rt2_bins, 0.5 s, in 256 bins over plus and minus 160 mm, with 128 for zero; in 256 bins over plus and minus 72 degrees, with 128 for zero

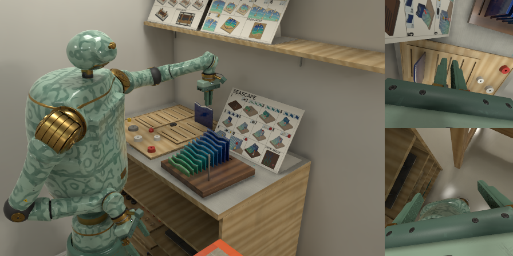R 249 -142 774, 49 -1 -87, -1 -100 0, 110. L 417 529 1092, 1 0 -100, -69 -73 0, 9. Base. Camera 578 -1115 1707, -13 90 -41, 99 15 1

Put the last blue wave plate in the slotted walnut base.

0 128 128 128 128 128 128 0 100 217 128 127 128 129 232 128 128 128
